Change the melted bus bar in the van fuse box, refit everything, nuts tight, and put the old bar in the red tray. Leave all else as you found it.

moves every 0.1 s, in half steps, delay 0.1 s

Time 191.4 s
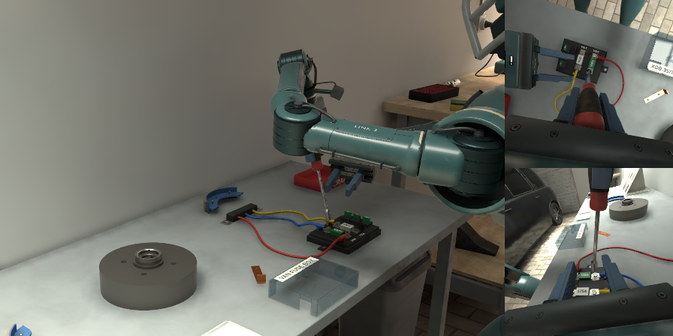C518 R554633620454530416412499548042e653607677 L540613612526596496445511417032e523576541

L498506499
L498512499
L498514499
L500512500501502498500
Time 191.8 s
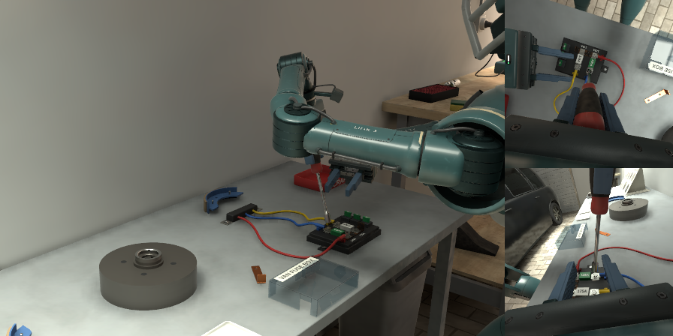C518 R554633620454530416412499548042e653607677 L539615612526596496445511417032e523577541

L500510500
L500508500500500500500
L500506500
L500504500
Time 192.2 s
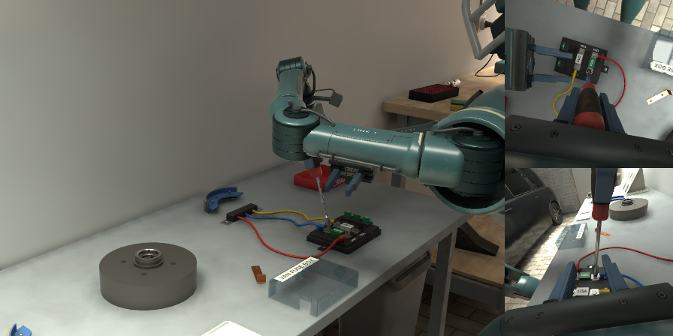C518 R554633620454530416412499548042e653607677 L539617612526596496445511417032e523578541

L500504500
L500504500
L500504500
R498502495 L503502499
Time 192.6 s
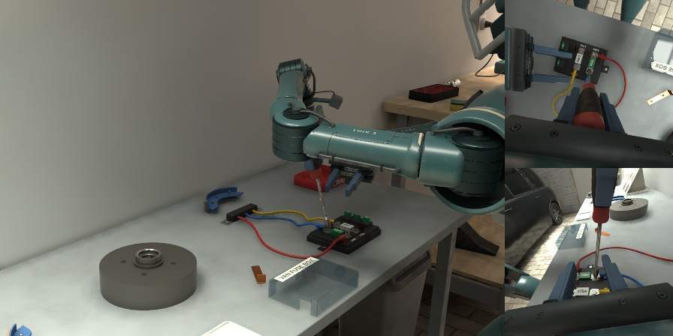C518 R554633620454530416412499548042e653607677 L539618612526596496445511417032e523579541

R493504490 L508500497500498500500
R490506483 L512498497497484503500
R488508477 L514498498497478507500
R486510472e480502496 L521496498504512511500
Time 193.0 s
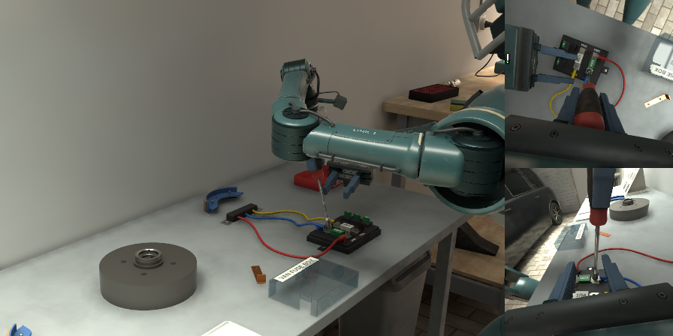C518 R553634617454530416412499548042e651608677 L541618611523597496451508413032e523579540

R485510469e478502495 L524494500510542511500
R486508472e479506493 L525496498504510515500
R487510475500500500482e482506492 L527496494499470517500
R489508480 L525498493504490517500
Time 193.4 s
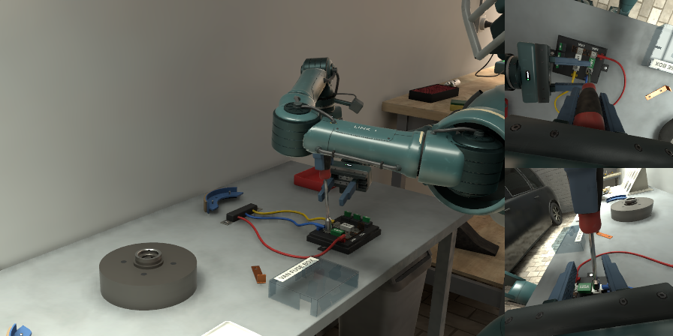C518 R549637610454530416412499548042e647609675 L546617611510599498444504417032e523576540

R492504488 L521498496504528515500
L513498499501518507500
R500500500500500500483 L504500500499492502500
L500500500501486498500
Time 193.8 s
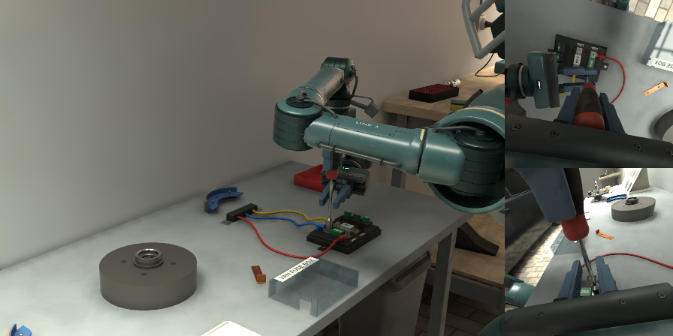C518 R548638608454530416412499548019e645610674 L549617610501600499440500420032e523574541

L500500500501494498500
hold
hold
hold
R501500498500500500496 L500498500500476500500
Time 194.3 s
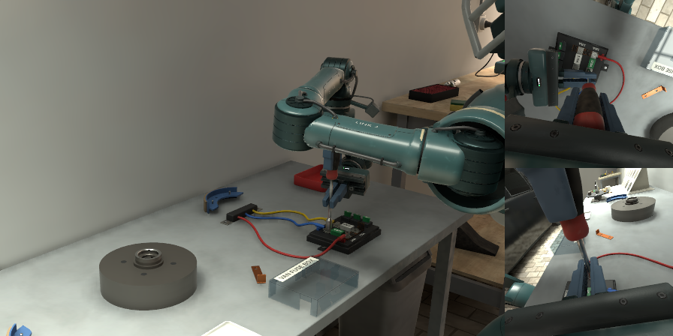C518 R548638608454530416412499548007e645610674 L549617610501600500443500418032e523574541

L501498498500450500500
R501500498500500500497 L501498498501420498500e500488496
R500500500500500500508 L501498498501396498500
L501498498500386500500
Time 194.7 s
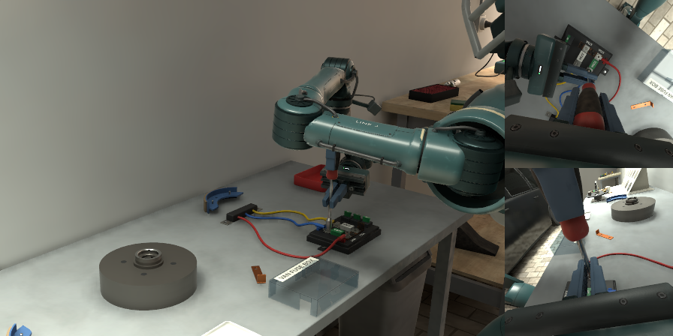C518 R548638608453529417413499549007e645610674 L549617610501600500476500403032e523573540

L501498498500384500500
L501498498500382500500
L501498498500384500500
L503498499500384500500
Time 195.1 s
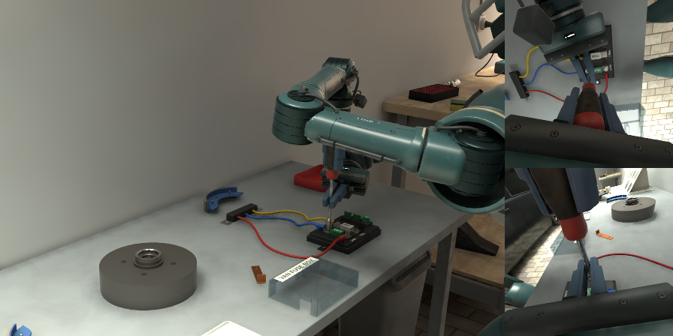C518 R548637608454529416412499548007e645610674 L549617610500600501559501420032e523571540

R500500500 L503498499500384500500e504484502
L503498499498384499500
L502498501498384499500
L503498499498382499500
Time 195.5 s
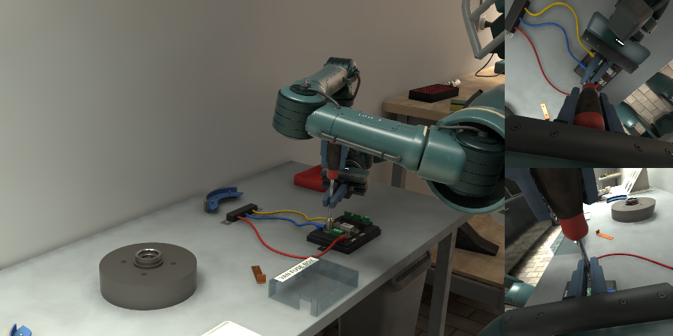C518 R548637608454529416412499548007e645610674 L550617610499600501600501494032e524568539

L503498499500382500500
L503498499500384500500e505480502
L502498501498384499500
L502500501498384499500
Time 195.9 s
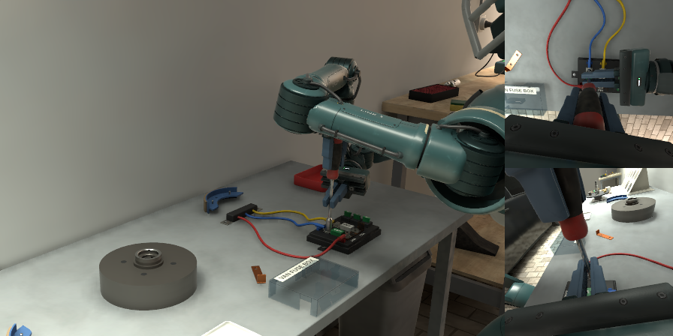C518 R548637608454529416412499548007e645610674 L550617610499600500568501574032e524565540

L503500499498384499500
L503500499500384500500
L502500501499384497500
L500500500499384497500
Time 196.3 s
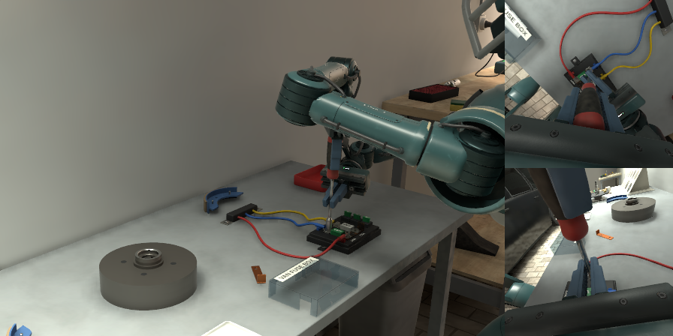C518 R548637608454529416412499548007e645610674 L550617610499600499486501599032e525561540

L500500500500390500515e508478501
L500500500500430500500
L500500500498476499500
hold
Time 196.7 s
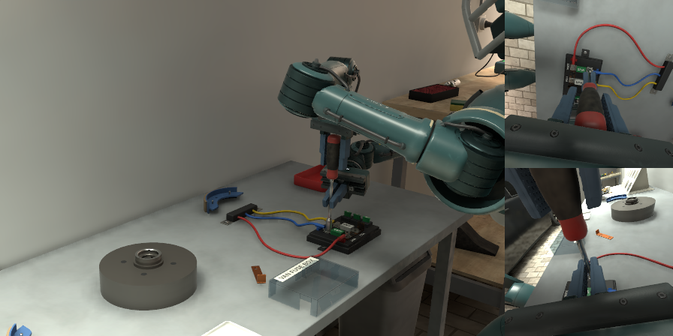C518 R548638608453529417413499549007e645610674 L550617610500600499423500564045e527558540

L500500500500508500500
L500500500502550501500
L500500500502594501500
L500500500501614498500
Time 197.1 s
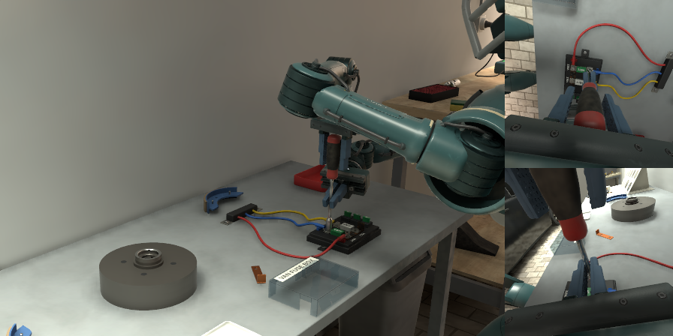C518 R548638608454530417413499548007e645610674 L550617610500600499433501574047e526559540

L500500500500616500500
L500500500500618500500
L500500500500618500500
L498500499500616500500
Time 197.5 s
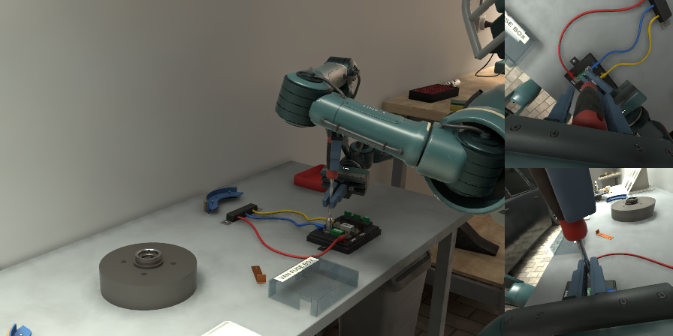C518 R548638608454530417413499548007e645610674 L550617610500600499514501599047e525563540

L500500500500616500500
L500500500500618500500
L500500500500616500500e499508502
L500500500500616500500
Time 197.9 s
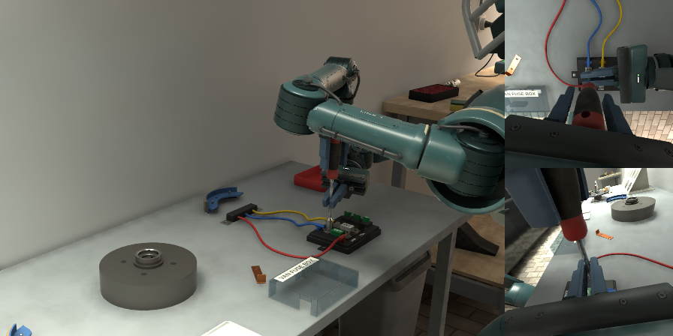C518 R548638608454530417413499548007e645610674 L550617610500600500586500552047e524567540

L500500500500616500500
L500500500500616500500
L500500500498616499500
L500500500500618500500
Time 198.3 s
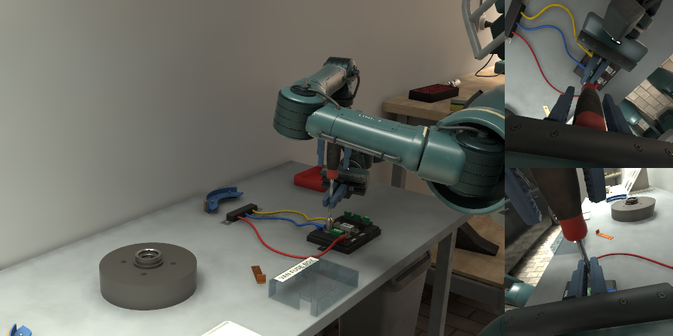C518 R548638608454530417413499548007e645610674 L550617610500600500594500467047e524569540

L500502500500618500500
L500500500500616500500
L500500500500616500500e500500500
L501500498500616500500
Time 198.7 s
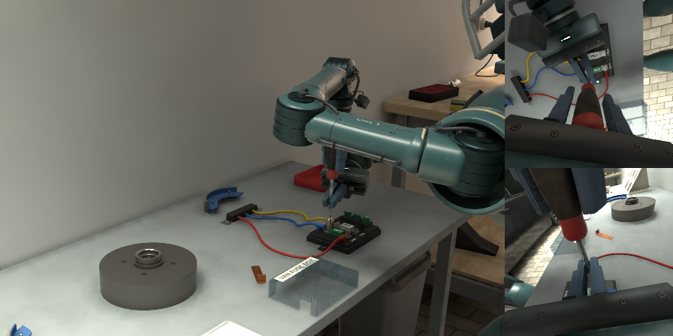C518 R548638608454530417413499548007e645610674 L550617610500600500534500406047e523572541

L500500500500614500500
L500500500499618502500
L500500500499616502500
L500500500498616499500
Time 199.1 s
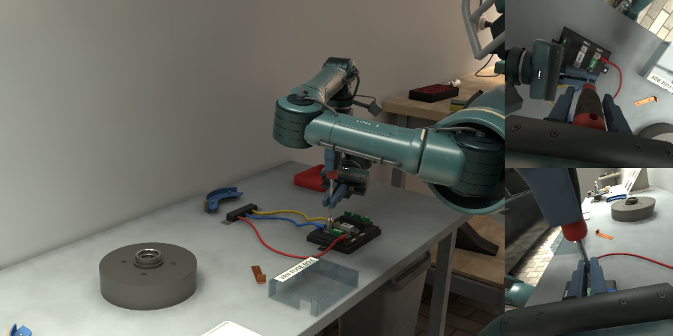C518 R548638608454530417413499548007e645610674 L550617610500600500448500414047e523573541

L500500500498616499500
L500500500500618500500
L500500500500608500460
L500500500500568500460
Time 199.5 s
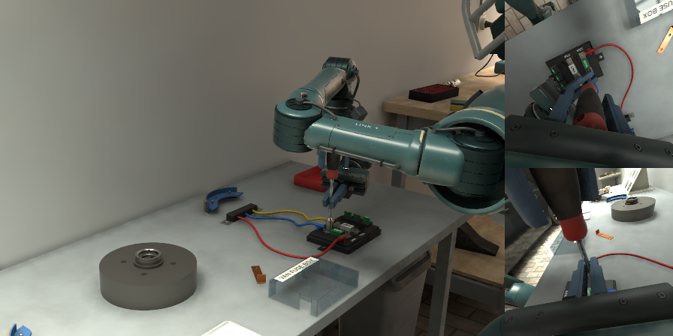C518 R548638608454530416413499548007e645610674 L550617610500600500401500486047e523575541

L500500500500524500460
hold
hold
hold
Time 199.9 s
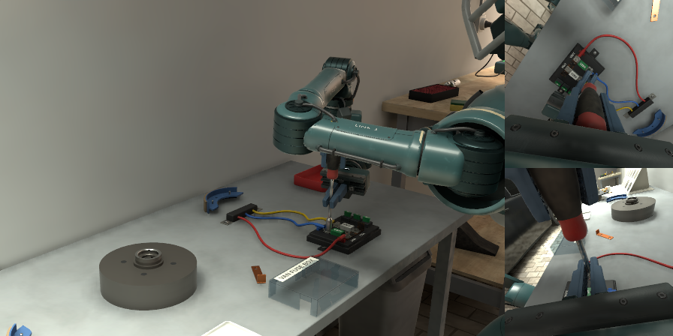C518 R548638608454530416412499548007e645610674 L550617610500600500401500516032e523576542

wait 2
L500500500500478500500
L500500500501450498500
L500498500501422498500
L500500500500400500500
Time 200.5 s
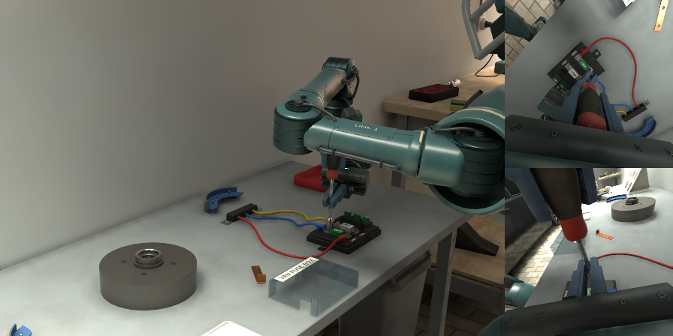C518 R548638608454529416412499548007e645610674 L550617610500600500400500497032e523576541

L500500500500390500500e501486498
L500500500500386500500
L501500498500390500500
L501500498500390500500
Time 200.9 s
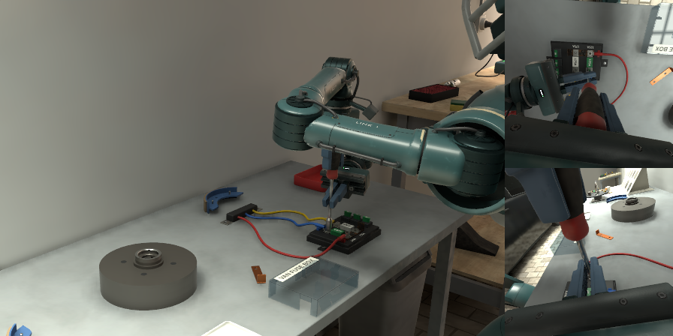C518 R548637608454529416413499548007e645610674 L550617610500600500433500426032e523573541

L501500498500388500500
L501500498500388500500
L501498498500386500500
L501498498498386499500
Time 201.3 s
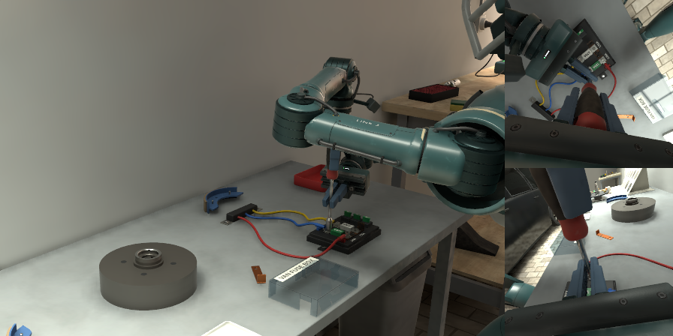C518 R548637608454529416412499548007e645610674 L550617610499600501510501400032e523572540

L503500499498388499500
L503500499498388499500e504482502
L503500499498388499500
L503498499498388499500
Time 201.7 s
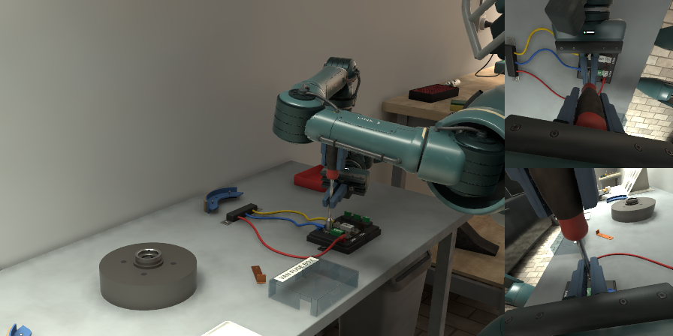C518 R548637608454529416412499548007e645610674 L550617610499600500582501442032e524570540

L503498499498388499500
L503498499498388499500
L503498499498388499500
L503498499498388499500
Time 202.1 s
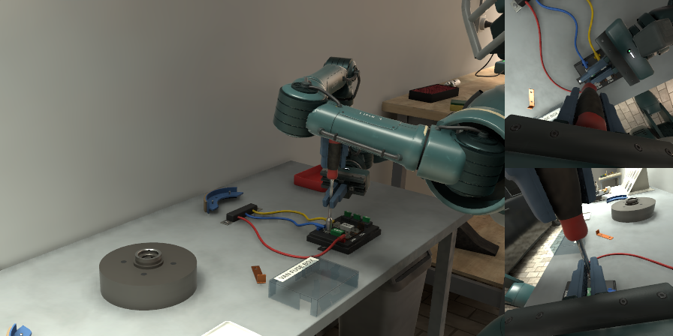C518 R548637608454529416412499548007e645610674 L550617610499600499597501523032e524567540

L503498499500388500500
L503500499500388500500
L502500501499388497500
L502500501499388497500
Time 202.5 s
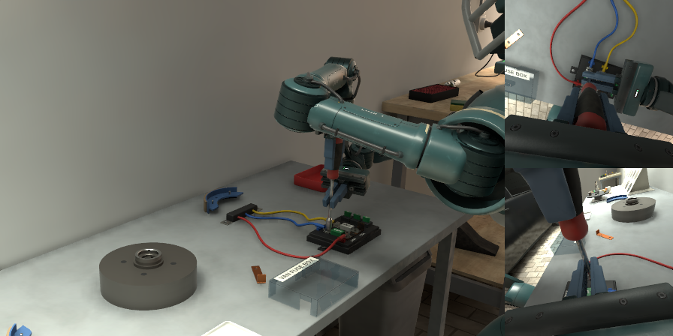C518 R548637608454529416412499548007e645610674 L550617610499600499547501589032e525565540

L502500501500386500500e505478498
L502498501500388500500
L500498500501388498500
L500498500501398498514
